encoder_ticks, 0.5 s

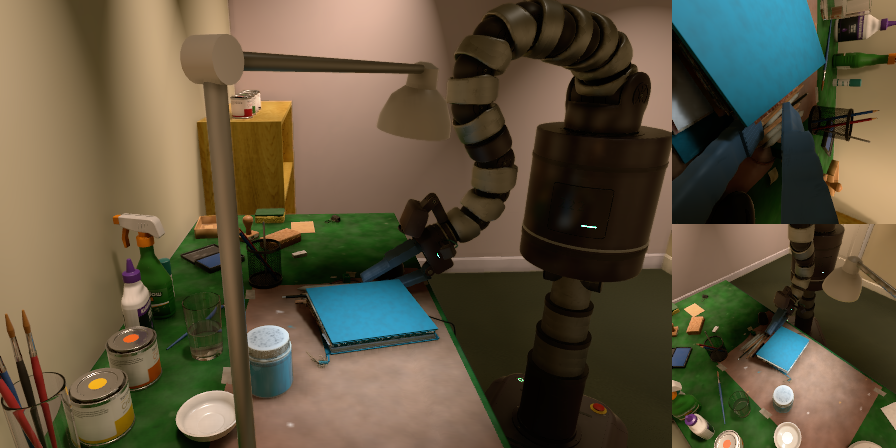R joints 24 26 7 33 8 -31 89, 499 -348 52, 60 -63 -50, 38 -32 87, 26. Torso joints 287. Camera 1293 143 523, -76 -55 -34, -59 81 0
2317,2349,2132,2423,2142,1698,3061,26,287

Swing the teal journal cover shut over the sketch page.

2332,2351,2128,2425,2136,1695,3062,26,287
